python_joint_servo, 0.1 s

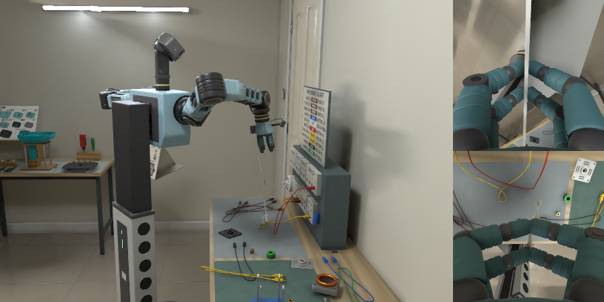R joints 50 125 -48 140 -79 73 -32, 294 -411 366, 13 -10 -99, -57 -82 1, 0, tips 19 -3 110, 19 7 111, -19 5 110, -19 -6 110. L joints 93 111 -85 113 -87 112 2, 246 519 360, -25 0 -97, 97 0 -25, 0, tips 18 4 129, 19 -9 129, -19 -9 130, -19 3 129. Torso joints 844. Base. Camera -796 -1581 713, 59 78 -21, 80 -60 1
right.servo_j([0.870, 2.180, -0.839, 2.437, -1.370, 1.279, -0.566])
right.gripper.move(0.000)
right.move_thumb(0.019, -0.003, 0.110)
right.move_index(0.019, 0.007, 0.111)
right.move_middle(-0.019, 0.005, 0.110)
right.move_ring(-0.019, -0.006, 0.110)
left.servo_j([1.624, 1.933, -1.478, 1.972, -1.520, 1.963, 0.040])
left.gripper.move(0.000)
left.move_thumb(0.018, 0.004, 0.129)
left.move_index(0.019, -0.009, 0.129)
left.move_middle(-0.019, -0.009, 0.130)
left.move_ring(-0.019, 0.003, 0.129)
torso.move(0.844)
base.move(0.000, 0.000, 0.000)

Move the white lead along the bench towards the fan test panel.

right.servo_j([0.747, 1.962, -0.702, 2.426, -1.429, 1.370, -0.373])
right.move_thumb(0.019, 0.005, 0.104)
right.move_index(0.019, -0.006, 0.101)
right.move_middle(-0.019, -0.005, 0.101)
right.move_ring(-0.019, 0.005, 0.101)
left.servo_j([1.625, 1.932, -1.476, 1.974, -1.520, 1.966, 0.042])
left.move_thumb(0.019, -0.014, 0.118)
left.move_index(0.018, 0.024, 0.105)
left.move_middle(-0.020, 0.029, 0.098)
left.move_ring(-0.020, -0.031, 0.101)
